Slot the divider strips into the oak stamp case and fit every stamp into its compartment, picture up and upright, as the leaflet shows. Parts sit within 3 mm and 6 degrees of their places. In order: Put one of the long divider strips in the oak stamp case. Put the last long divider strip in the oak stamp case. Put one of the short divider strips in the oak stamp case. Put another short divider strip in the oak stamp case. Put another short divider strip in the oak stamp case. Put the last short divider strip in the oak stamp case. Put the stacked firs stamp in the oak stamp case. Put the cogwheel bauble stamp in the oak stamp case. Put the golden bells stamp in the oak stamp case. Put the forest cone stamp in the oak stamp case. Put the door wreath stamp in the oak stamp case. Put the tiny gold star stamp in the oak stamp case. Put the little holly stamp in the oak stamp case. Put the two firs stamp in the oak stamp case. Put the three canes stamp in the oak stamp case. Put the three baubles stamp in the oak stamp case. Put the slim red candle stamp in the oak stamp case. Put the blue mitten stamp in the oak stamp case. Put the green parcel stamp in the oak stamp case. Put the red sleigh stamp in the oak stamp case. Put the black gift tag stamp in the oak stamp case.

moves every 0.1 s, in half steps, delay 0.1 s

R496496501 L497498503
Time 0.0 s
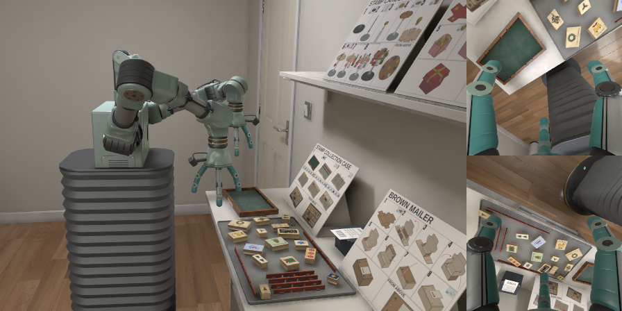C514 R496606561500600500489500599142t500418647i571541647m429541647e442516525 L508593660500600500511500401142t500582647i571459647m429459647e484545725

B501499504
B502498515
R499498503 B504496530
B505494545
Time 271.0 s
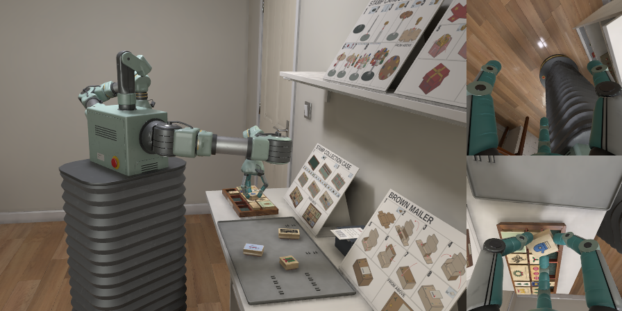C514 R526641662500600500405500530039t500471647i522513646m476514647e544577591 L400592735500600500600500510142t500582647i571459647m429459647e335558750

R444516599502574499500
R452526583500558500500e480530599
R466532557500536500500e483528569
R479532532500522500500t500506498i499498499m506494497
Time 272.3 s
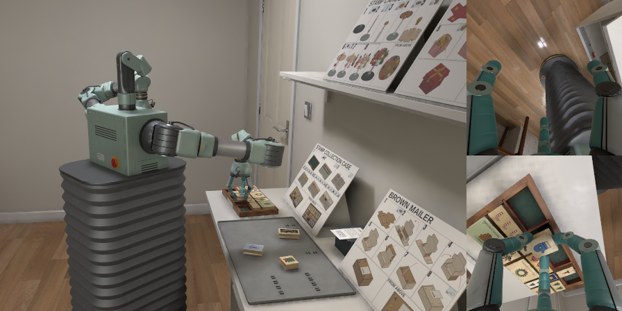C514 R516649681500600500428501570040t500470646i522512647m476514647e540587615 L400593735500600499600500510142t500582647i571459647m429459647e335558750

Ri498498499m506493497
R501498496i497498499m507492497
hold
Ri498498499m506492497
R501498496
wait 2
R499498496502498499500
R499502496502496499500
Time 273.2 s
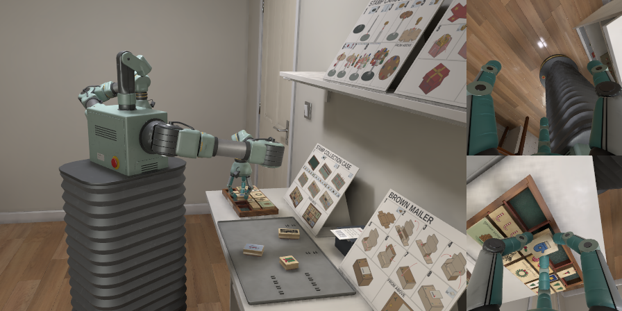C514 R516649680500600500428501570039t500471647i522512646m476514647e540587614 L400592735500600499600500510142t500582647i571459647m429459647e335558750

R497506497503494497500
R497512497503494497500
R497512497
R499512496
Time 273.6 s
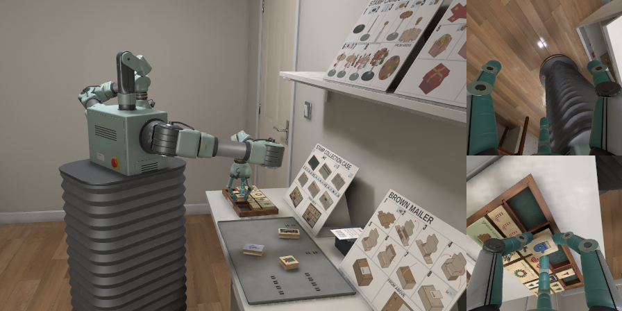C514 R516650680501600501427500568039t500471647i522512646m476514647e540587614 L400592735500600499600500510142t500582647i571459647m429459647e335558750

R499512496
R499512496
R499510496
R499510498
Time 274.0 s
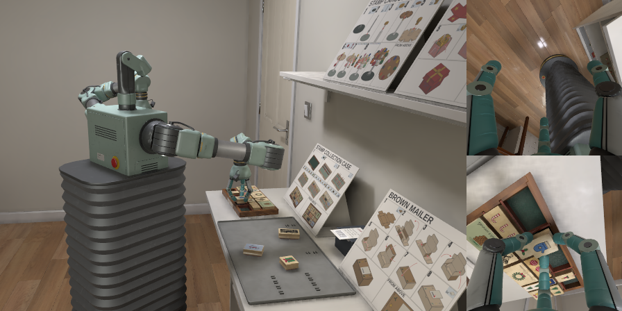C514 R516653680502600501426500567039t500471647i522512646m476514647e540589613 L400592735500600499600500510142t500582647i571459647m429459647e335558750

R499510498
R499510498
R499510498
hold
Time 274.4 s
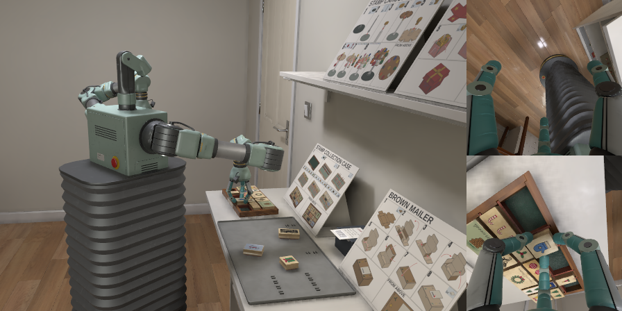C514 R516655680502600501426500567039t500471647i522512646m476514647e539590613 L400592735500600499600500510142t500582647i571459647m429459647e335558750

hold
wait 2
Rt500505499i499499500m504495499
Rt500501500i499500500m501499500
Rt500499500i501501500m499500500
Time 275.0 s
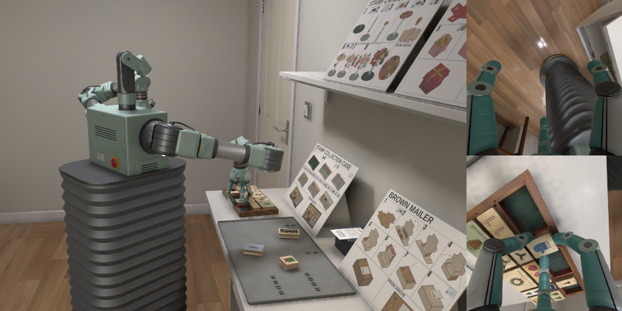C514 R516656680502600501426500567039t500470647i522512646m476514647e539591613 L400592735500600499600500510142t500582647i571459647m429459647e335558750

Rt500498500i502501500m498501500
R501494497t500497500i504502500m497501500
R501490497t500495500i507504500m495503500
Rt500495500i507504500m495503500
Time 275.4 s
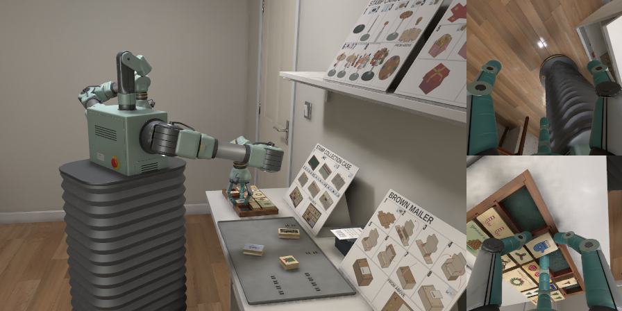C514 R516656680502600501426500567044t500468647i524513647m474515647e539591614 L400592735500600499600500510142t500582647i571459647m429459647e335558750

R499494496500498500500t500498499m496502499
Ri503502500
hold
hold
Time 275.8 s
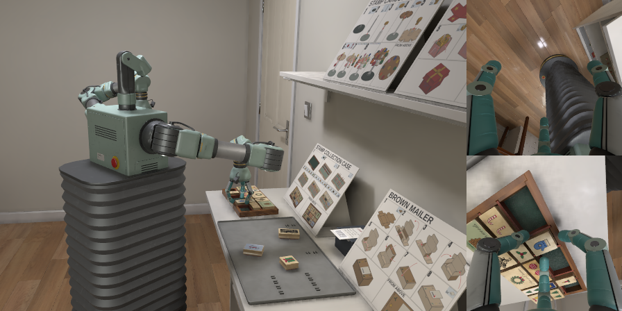C514 R516655680502600501426500567055t500464646i531517647m469518647e539590613 L400592735500600499600500510142t500582647i571459647m429459647e335558750

hold
R501484496t500497500i503502500m498502500
R503470489
R511456463500504500500
R520454432500506500500
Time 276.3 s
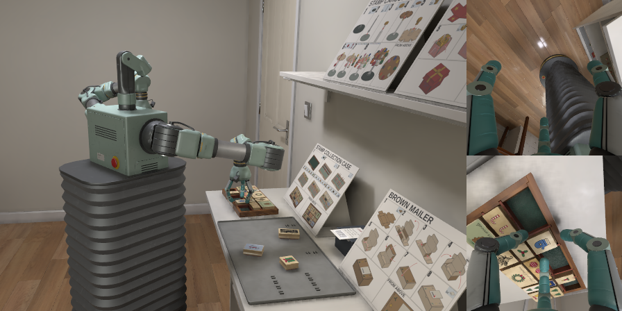C514 R516653679502600501425501567061t500462646i534519647m467519646e540589613 L400593735500600499600500510142t500582647i571459647m429459647e335558750

R531460395500510500500
R538472367500510500500
R545484348500514500500
R546494339501516502500
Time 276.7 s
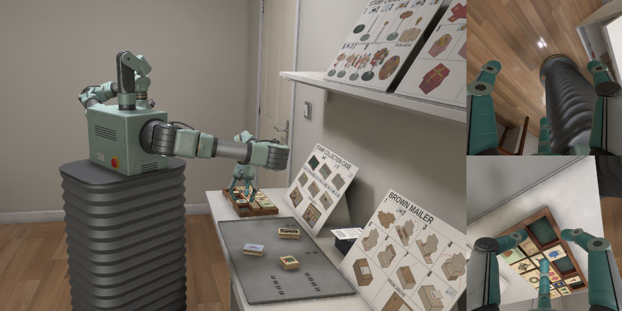C514 R521647664502600501429501570062t500461646i534519647m467520646e543585599 L400593735500600499600500510142t500582647i571459647m429459647e335558750

R547498337501518502500
R548498339499520503500
R548498339498522501500
R548498339498522501500
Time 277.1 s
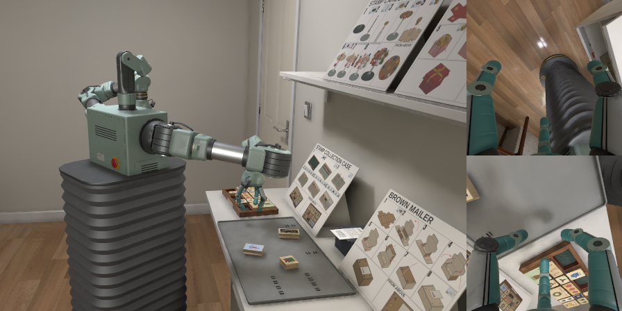C514 R528647638501600502436500577062t500461646i534519647m467520646e541583572 L400592735500600499600500510142t500582647i571459647m429459647e335558750

R545498338498522501500
R545496338498522501500
R545496338498522501500
R548496339500522500500
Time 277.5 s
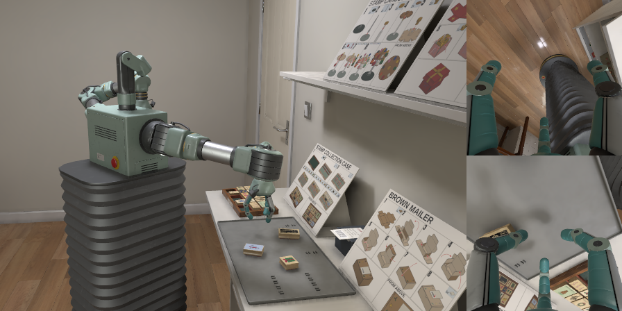C514 R536647613501600501446500584062t500461646i534519647m467520646e531577546 L400592735500600499600500510142t500582647i571459647m429459647e335558750

R548498339500522500500
R548498339500522500500e412458407
R546498339498520501500e415464421
R545498342498518501500e421472433
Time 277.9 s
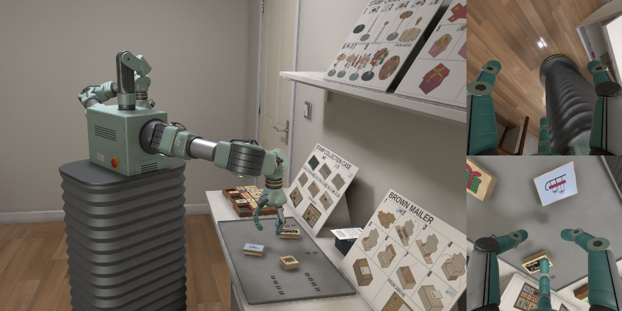C514 R544647587501600501456500590062t500461646i534519647m467520646e516569527 L400592735500600499600500510142t500582647i571459647m429459647e336558750

R541502351498514501500
R539508363500512500500
R532518386500510500500
R525526410
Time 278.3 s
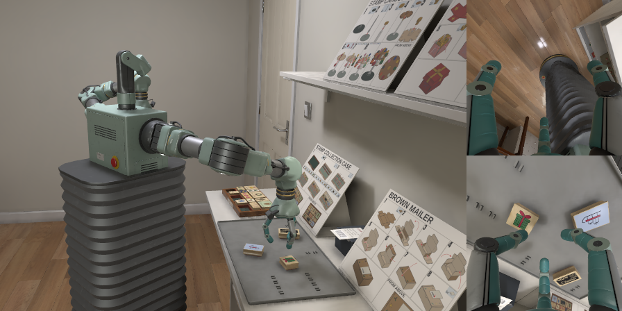C514 R550648564500600500464500593062t500461646i534519647m467520646e504565518 L400592735500600499600500510142t500582647i571459647m429459647e336557750

R516530440
R510530465
R503520482499502498500
R500510494
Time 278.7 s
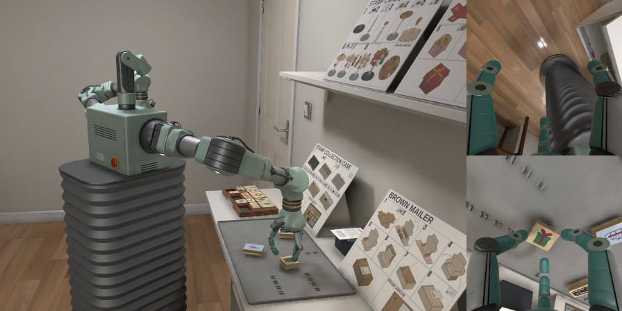C514 R553653554500600500466499594062t500461646i534519647m467520646e502564516 L400592735500600499600500510142t500582647i571459647m429459647e336558750

hold
hold
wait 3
R497496503
hold
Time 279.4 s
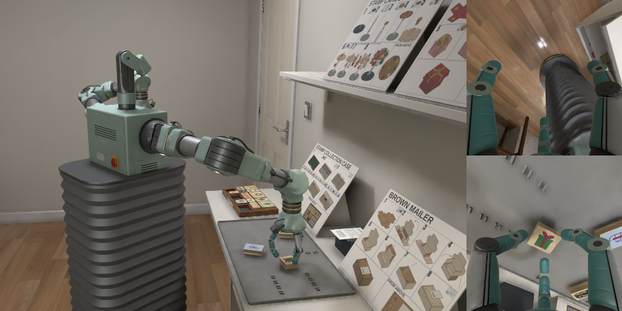C514 R554654554500600500467500594062t500461646i534519647m467520646e502564516 L400592735500600500600500510142t500582647i571459647m429459647e336557750

hold
hold
hold
R498502501
R497508503
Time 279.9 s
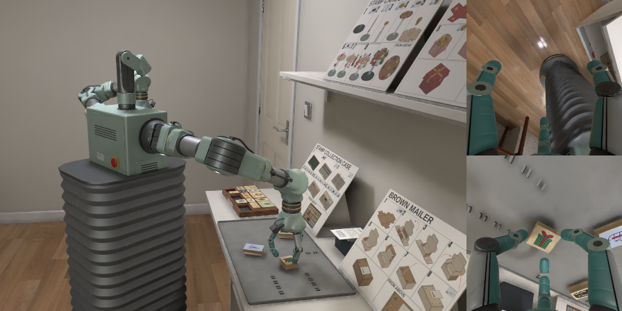C514 R553653554501600500467500594062t500461646i534519647m467520646e502564516 L400592735500600500600500510142t500582647i571459647m429459647e336557750

R497514503
R497516503
R498516501
R497514499
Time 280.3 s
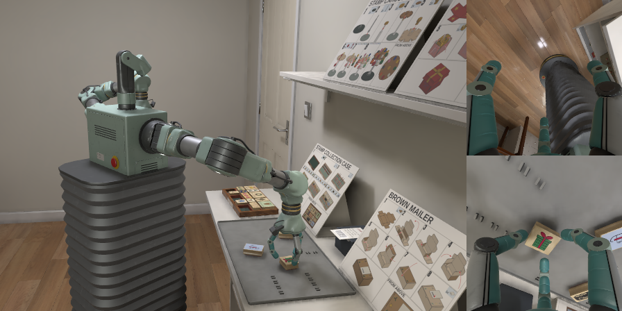C514 R553656555500600500467500594062t500461646i534519647m467520646e503565517 L400592735500600500600500510142t500582647i571459647m429459647e336557750

R497508499
hold
hold
hold
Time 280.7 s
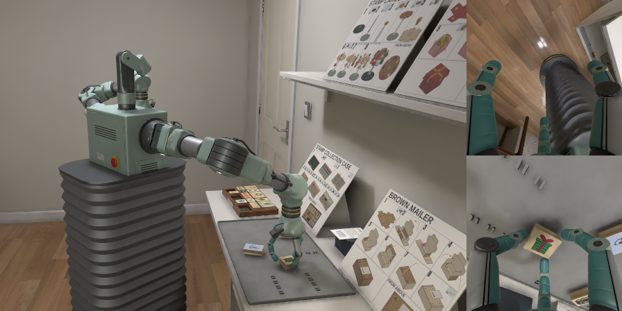C514 R553658555500600500467500594062t500461646i534519647m467520646e503565517 L400592735500600500600500510142t500582647i571459647m429459647e336557750

Rt500503500i496498500m503498500
Rt500504500m504497500
Ri495498500
Rt500504500i496498500m504498500
Rt500504500i496497500m504498500
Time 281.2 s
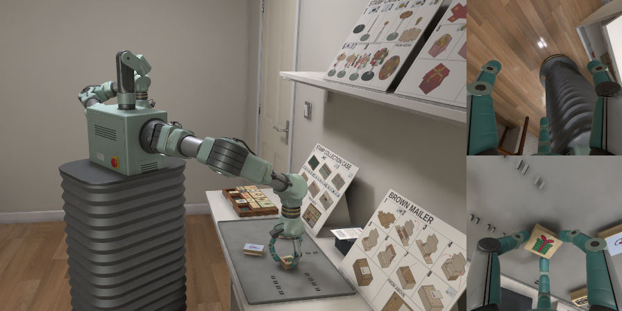C514 R553658555500600500467500594053t500465646i530517647m470517646e504565517 L400592735500600500600500510142t500582647i571459647m429459647e336557750

Rt500499500i499499500m500500501
Rt500502499i495497498m504498498
Rt500505499i492496498m507496498
Ri493496498
R497484499i493496498
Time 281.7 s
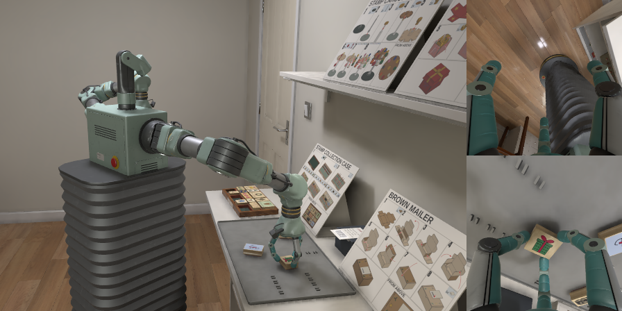C514 R553658555500600500467500594051t500466646i529516647m471516646e504565517 L400592735500600500600500510142t500582647i571459647m429459647e336557750

R498466501i493497498m507497498
R494438513i492497498
R487416532500498500500m507498498e490492495
R477410571500492500500i492498498
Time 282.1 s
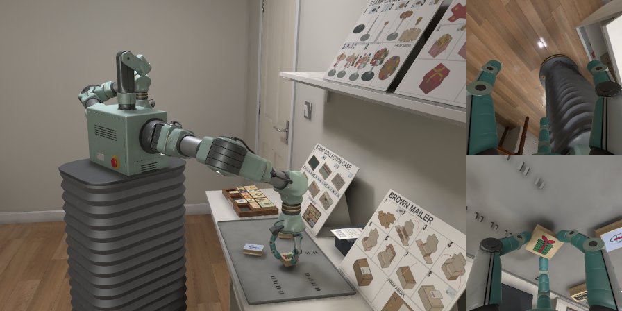C514 R553654555501600500467500594049t500468646i528515646m471515646e502564516 L400592735500600500600500510142t500582647i571459647m429459647e336557750

R468418606500482500500
R458444634500464500500
R453468650500448500500
R450486660502434499500m508499498
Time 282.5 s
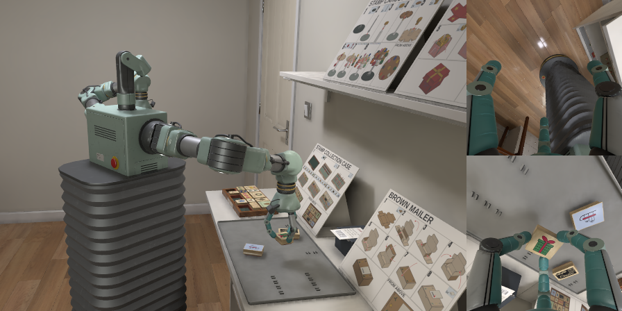C514 R549641569501600500459500591049t500468646i528516646m471515646e504564518 L400592735500600500600500510142t500582647i571459647m429459647e336558750

R450494662501424497500
R448498662503416497500
R450498660503408497500
R449498658503404497500
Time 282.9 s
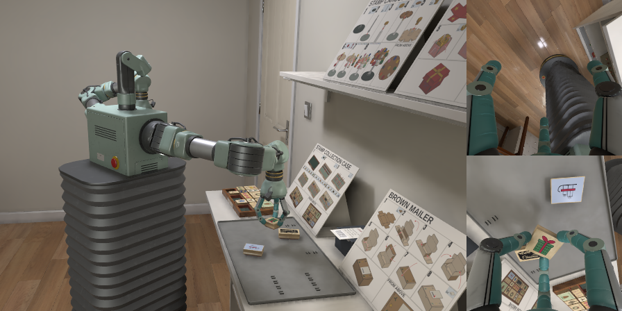C514 R542640594501600501428500569049t500468646i528516646m472516646e518569529 L400592735500600500600500510142t500582647i571459647m429459647e336558750

R452496653503404497500e586548627
R452496649503402495500e579538636
R455496643503402495500i492498498
R456496641500402494500
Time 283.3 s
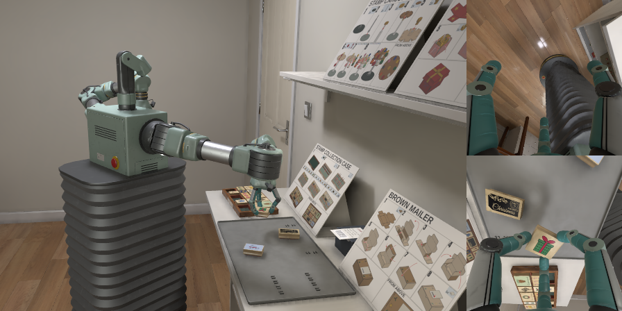C514 R535640619502600503403501523049t500468646i528516646m472516646e532577547 L400592735500600500600500510142t500582647i571459647m429459647e336558750

R455496639500402494500
R455498637500404494500
R455498639502404493500
R457498638501404491500
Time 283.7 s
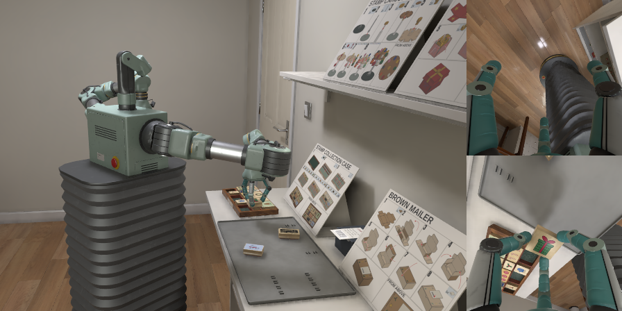C514 R528640642503600504405504470049t500468646i528516647m472516646e541580570 L400592735500600500600500510142t500582647i571459647m429459647e336558750

R456496641499402492500
R455496643499402492500
R454496648499402492500m508499498
R453496650499404492500
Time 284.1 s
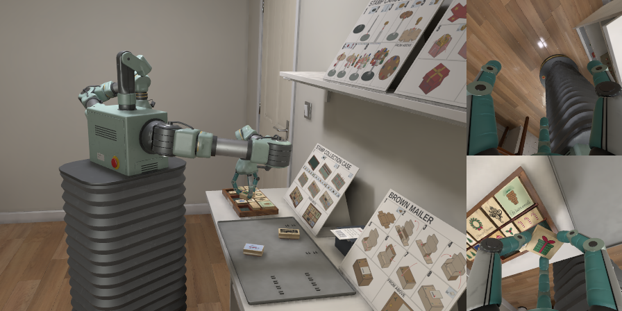C514 R521640664504600506434507425049t500468646i528516647m472516646e543580595 L400592735500600500600500510142t500582647i571459647m429459647e335558750

R452496655499406490500i492499498
R451496657499410490500
R451498657499414492500
R453502650499426492500t500502499
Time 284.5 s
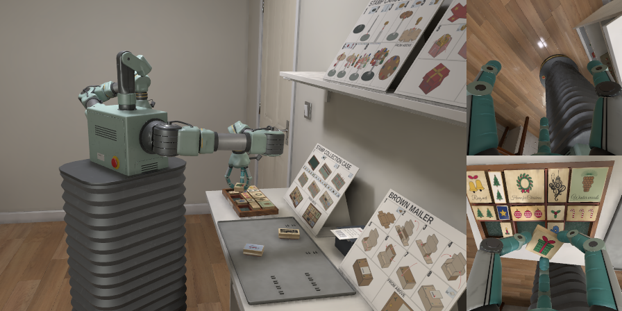C514 R514640689506600507480508402049t500468646i528516647m472516646e539577621 L400592735500600500600500510142t500582647i571459647m429459647e335558750

R457508637500438494500
R464516613501452496500
R473524589501466497500
R481530557501478497500
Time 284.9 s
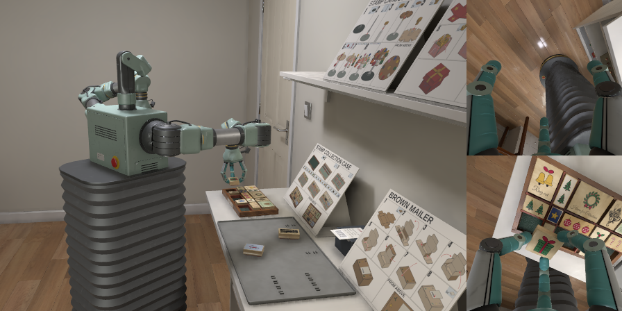C514 R507641712506600508518507402049t500468646i528516647m472516646e529575642 L400593735500600499600500510142t500582647i571459647m429459647e335558750

R489532531
R496526512
R499518503
R500510500
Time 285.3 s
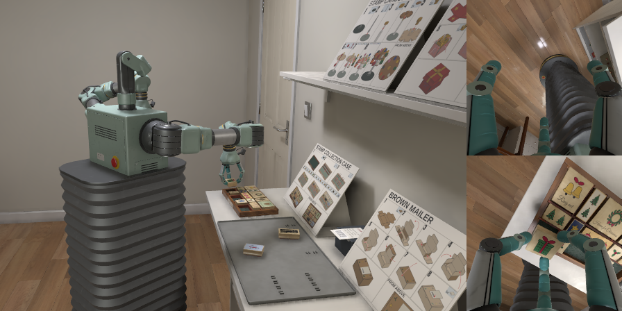C514 R505646720506599508527506404049t500468646i528516647m472516646e524577649 L400593735500600499600500510142t500582647i571459647m429459647e336558750

R499506498502500499500
hold
hold
hold
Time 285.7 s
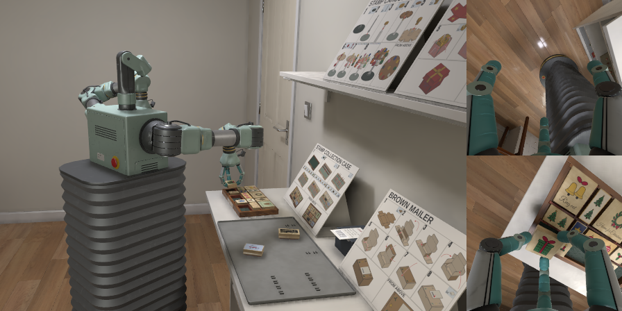C514 R505648721507599509527507404049t500468646i528516647m472516646e524579649 L400592735500600499600500509142t500582647i571459647m429459647e335558750

Ri491499498
Rt500501500
hold
hold
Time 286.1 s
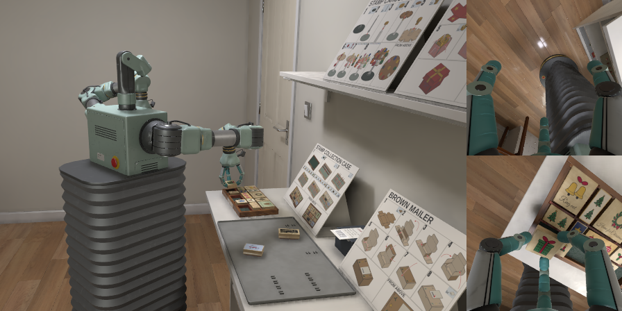C514 R505648721507599509527507404049t500468646i528517647m472517646e524579649 L400593735500600499600500510142t500582647i571459647m429459647e335558750

hold
R501498496
R502498493
hold
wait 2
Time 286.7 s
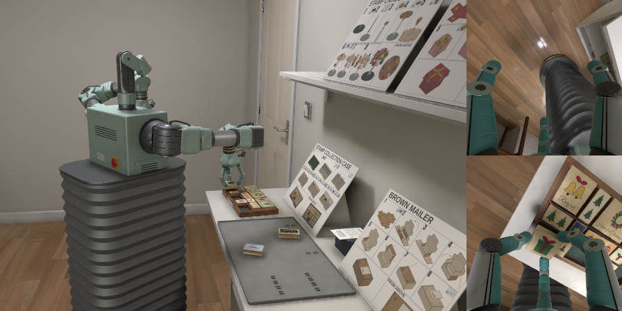C514 R505649720507599509527507404049t500468646i528517647m472517646e524579649 L400593735500600499600500510142t500582647i571459647m429459647e335558750

hold
R499498498498500501500
R499502498496500501500
R499506498
R501510497496498501500
R501512497496498501500
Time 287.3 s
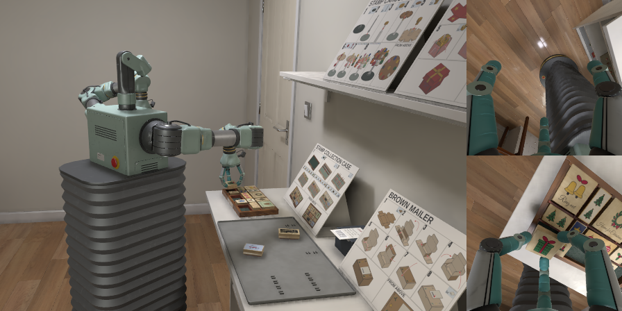C514 R505649720506600508527506404049t500468646i528517647m472517646e524579649 L400593735500600499600500510142t500582647i571459647m429459647e335558750

R501512497
R501510497
R499510498
R499510496
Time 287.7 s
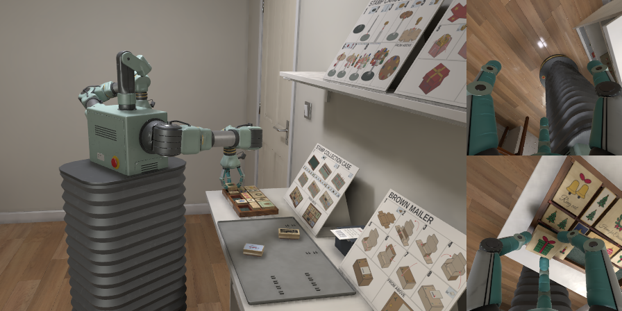C514 R505651720505600506528504404049t500468646i528517647m472517646e523580650 L400593735500600499600500510142t500582647i571459647m429459647e335558750

R499512496
R499510496
R498506494
R497500492
